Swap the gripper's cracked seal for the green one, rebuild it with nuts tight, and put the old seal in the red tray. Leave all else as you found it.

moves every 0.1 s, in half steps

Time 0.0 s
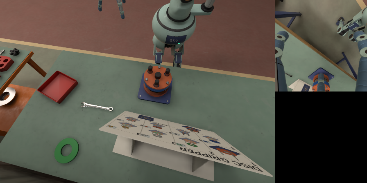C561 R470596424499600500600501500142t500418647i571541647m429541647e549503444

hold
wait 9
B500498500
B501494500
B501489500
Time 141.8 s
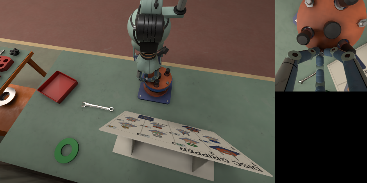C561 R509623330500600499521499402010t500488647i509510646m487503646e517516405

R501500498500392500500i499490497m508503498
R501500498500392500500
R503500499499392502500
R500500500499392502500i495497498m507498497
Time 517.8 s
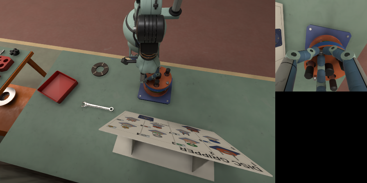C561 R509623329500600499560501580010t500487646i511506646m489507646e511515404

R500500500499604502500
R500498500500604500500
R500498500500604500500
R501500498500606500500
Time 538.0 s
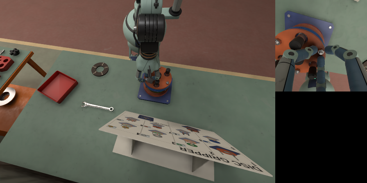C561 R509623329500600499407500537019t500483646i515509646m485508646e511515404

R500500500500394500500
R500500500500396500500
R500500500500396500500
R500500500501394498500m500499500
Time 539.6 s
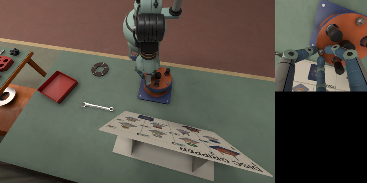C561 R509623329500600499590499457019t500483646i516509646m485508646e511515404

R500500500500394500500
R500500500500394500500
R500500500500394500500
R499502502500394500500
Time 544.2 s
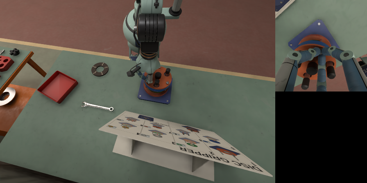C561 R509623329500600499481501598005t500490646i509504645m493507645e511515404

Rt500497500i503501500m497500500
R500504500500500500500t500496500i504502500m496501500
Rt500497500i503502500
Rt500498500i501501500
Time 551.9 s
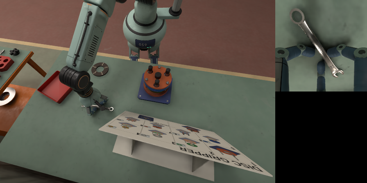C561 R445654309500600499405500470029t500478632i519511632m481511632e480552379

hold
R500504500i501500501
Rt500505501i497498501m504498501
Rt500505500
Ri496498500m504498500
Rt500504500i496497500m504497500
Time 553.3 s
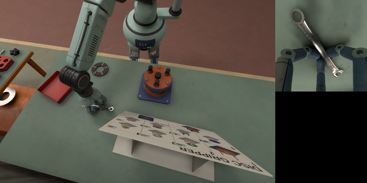C561 R445654309500600499405500470011t500489633i517510633m491505633e480551379

Rt500505500m505498500
Rt500505500i499500500m505498500
Rt500501499m501500499
Rt500502497i495497497m504498496
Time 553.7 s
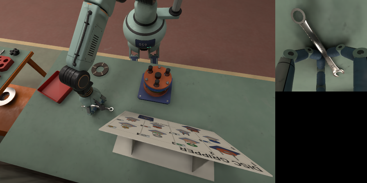C561 R445654309500600499405500470009t500492633i518511633m493504633e480551379

Rt500503497i494496497m505498496
Ri494496497
Rm505498497
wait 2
R500496500
R500486500
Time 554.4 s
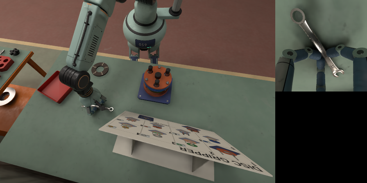C561 R445653309500600499405500470008t500492632i517510632m493503632e480551379

R500480500
R500474500
R500474500
R500476500
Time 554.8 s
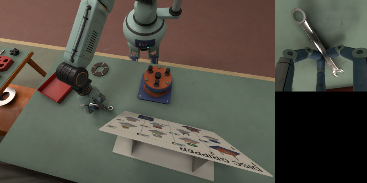C561 R446649309500600499405500470008t500492633i517510632m493503633e480549380

R500486500
hold
hold
R500472500496498501500
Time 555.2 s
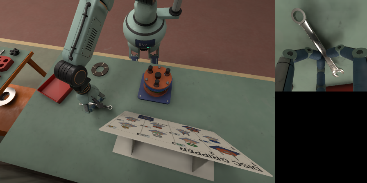C561 R445647309500600499405500470008t500492633i517510632m493503633e480548380

R500446500491490501500
R500436500494458500500
R500438500498422499500
R498440499500406500500
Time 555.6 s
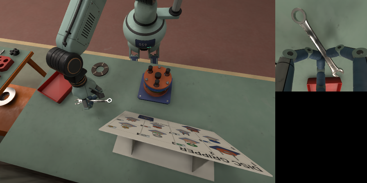C561 R446634309500600495419498442008t500492633i517510633m493503633e482541384

R498442499500402500500
R500440500500400500500
R502442501500402500500
R508442501500402500500
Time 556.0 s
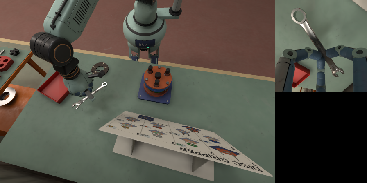C561 R446621309503600496479497402008t500492633i517510633m493503633e482538386

R520448502500402500500
R538464506500400500500
R550480508500400500500
R558492510500402500500
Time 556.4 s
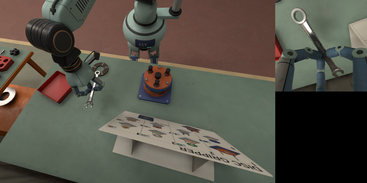C561 R453613310504600499551497414008t500492633i517510633m493503633e486533388

R558498510502402501500
R560500511502402501500
R560498511500402500500
R560498511500402500500
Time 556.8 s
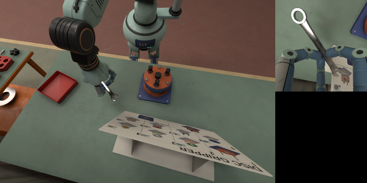C561 R466613312502600502596498470008t500492633i517510633m493503633e493529391

R558498510500400500500
R558500510501402498500
R558500510501404498500
R559504513500402500500
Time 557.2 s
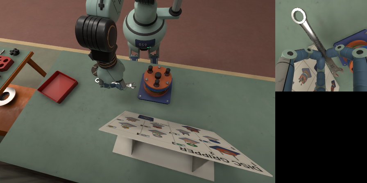C561 R478613314500600503590498543008t500492633i517510633m493503633e499525393

R557508512500408500500
R548528509500440500500
R535550507500472500500
R520556504501490498500
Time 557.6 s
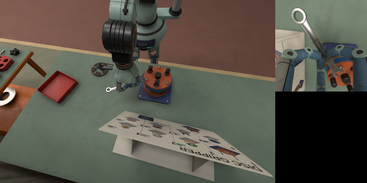C561 R489619316498600503561499579008t500492633i517510633m493503633e504523394

R506546502
R500528500
hold
hold
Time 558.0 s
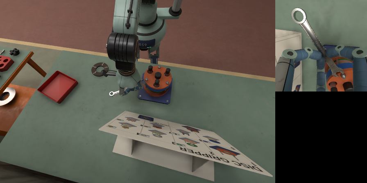C561 R490626316499600503560498580008t500492633i517510633m493503633e503525392

hold
R503500499500496500500
R507500498500492500500
R509502499500490500500
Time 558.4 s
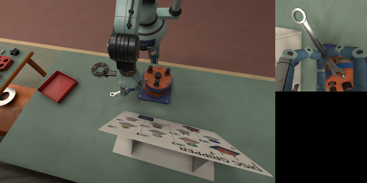C561 R491626316499600503557498582008t500492633i517510633m493503633e504525392

R509502499500492500500
R508500502500494500500
R507500504500496500500
R506500506
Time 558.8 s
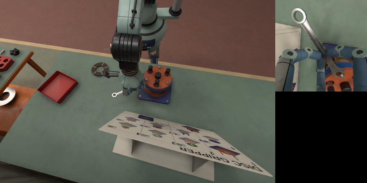C561 R492626317499600503553498585008t500492633i517510633m493503633e504525392

R504500506
hold
R502500501
hold
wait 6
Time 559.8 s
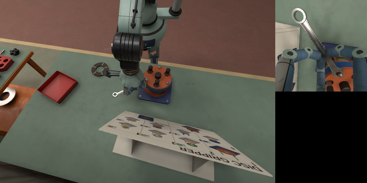C561 R493626317499600503553498585008t500492633i517510633m493503633e505524392

R505498504
R508498509
R510500509
R510500509
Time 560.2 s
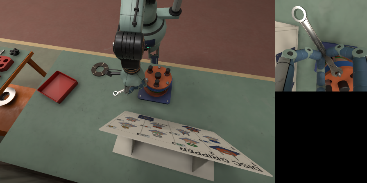C561 R494626319499600503553498585008t500492633i518509633m493503632e505524393

R505500512500512500500
R497498516500524500500
R490498518500530500500
R490500518499530502500
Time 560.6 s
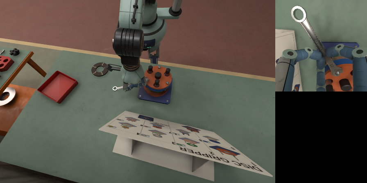C561 R493626322499600502567499574008t500492633i518509633m493503633e505522395

R493500517499530502500
R493500517500530500500
R492500518501530498500
R494500517500528500500
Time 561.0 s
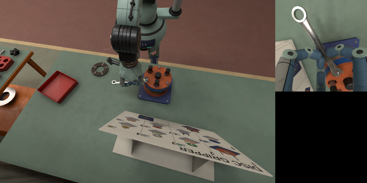C561 R492626326500600502582499557008t500492633i518509633m493503633e505520398

R497498510500516500500
R499498504
hold
R500500500500500500500
R499500502500502500500
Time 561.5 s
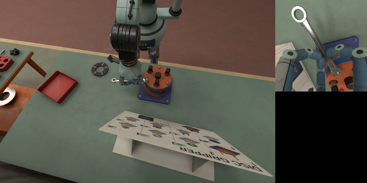C561 R492626326500600502585499553008t500492633i518509633m493503633e505519398

R498500508500512500500
R498500514500522500500
R499498516500524500500
R499500516500526500500
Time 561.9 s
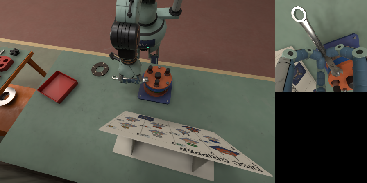C561 R492626329500600502591499542008t500492633i518509633m493503633e505518400

R499500516500526500500
R500500519500526500500
R501498517500526500500
R501500517502526501500
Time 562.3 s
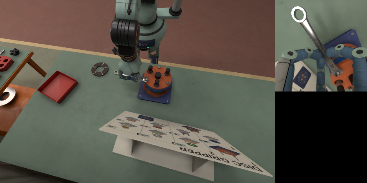C561 R492626332501600502597499523008t500492633i518509633m493503633e505516402

R501500511500516500500
hold
hold
hold
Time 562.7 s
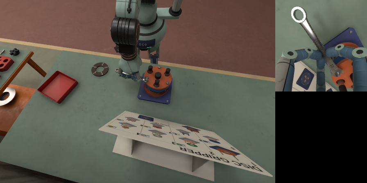C561 R492626333501600502599498515008t500492633i518509633m493503633e505515403

R501498509502510501500
R503498516502522501500
R505500518500526500500
R505500516500526500500
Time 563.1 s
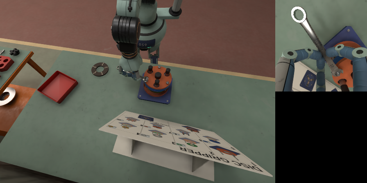C561 R493626336501600502600499503008t500492633i518509633m493503633e505514405

R507500517500526500500
R507498517500526500500
R509498518500526500500
R509500518500524500500
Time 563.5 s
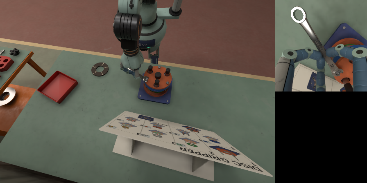C561 R494626339502600502599499483008t500492633i518509633m493503633e506513407

R505500512501516498500
hold
hold
R500500500500494500500
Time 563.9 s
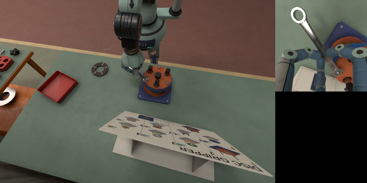C561 R495626340503600502597498476008t500492633i518509633m493503633e506512408

R496500499500490500500
R491498501500492500500
R487498506
R485500508
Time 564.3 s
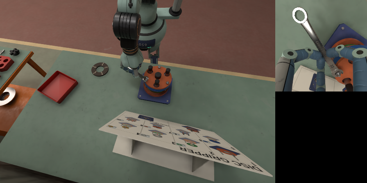C561 R493626340502600502598498480008t500492633i517511633m493503633e506513408

R482500509
R482498509
R486494506
R491496503
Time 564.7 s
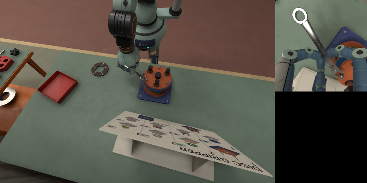C561 R490626342503600502598498481008t500492633i517511633m493503632e505512409

hold
hold
hold
R492500480503476499500
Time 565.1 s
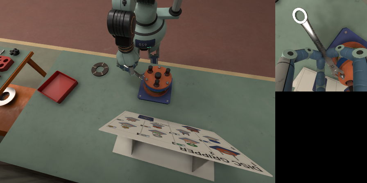C561 R489626342502600502598498483008t500492633i517511633m493503632e504512409

R484500463503452497500
R485502455503442497500
R489500455500442500500
R495500456500444500500
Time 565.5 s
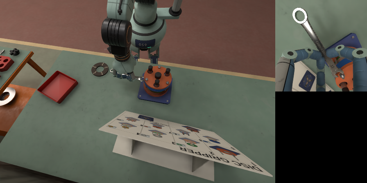C561 R486626332502600505597497525008t500492633i517511633m493503632e502517402

R500500456500444500500
R505502453500444500500
R508500454498444499500
R514500456498444499500
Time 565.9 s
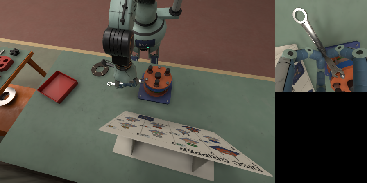C561 R487626322500600505578497563008t500492633i517511633m493503632e502522395

R517500461497446501500
R510500476499466502500
R502500492500490500500
hold
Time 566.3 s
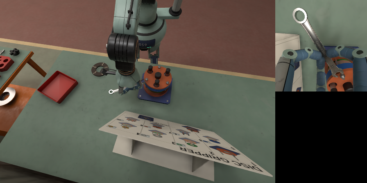C561 R489626318498600505563497578008t500492633i517511633m493503632e503525392

hold
R504502499498498499500
R508502501498494499500
R510502503
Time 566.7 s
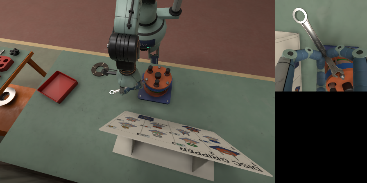C561 R490626318498600504561498579008t500492633i517511633m493503632e504525392

R509500505
R507500504
R506500506
hold
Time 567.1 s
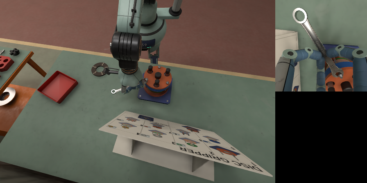C561 R492627319498600504561498579008t500492633i517511633m493503632e504524393

hold
hold
R503500503
R509500505
R510498507
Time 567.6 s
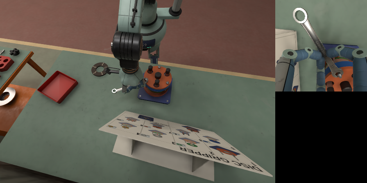C561 R493627320498600504561498579008t500492633i517511633m493503632e505524393

R508498507500502500500
R501500509500512500500
R496500513501522498500
R493500517501526498500
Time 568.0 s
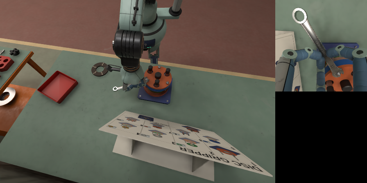C561 R493627322499600504568498574008t500492633i517510633m493503632e505522395

R493500517500526500500
R494500519502526501500
R493498521502528501500
R495498522500528500500
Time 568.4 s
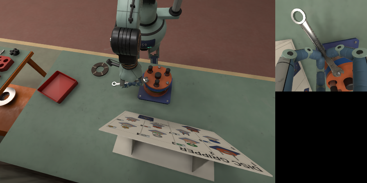C561 R492627325500600505581497559008t500492633i517510633m493503632e504521397

R496500520500526500500
R498500514500516500500
hold
hold
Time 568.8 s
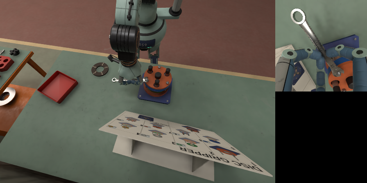C561 R492627327501600504587498548008t500492633i517510633m493502632e504519398

hold
R498500512502512501500
R498500518502522501500
R499498523500526500500
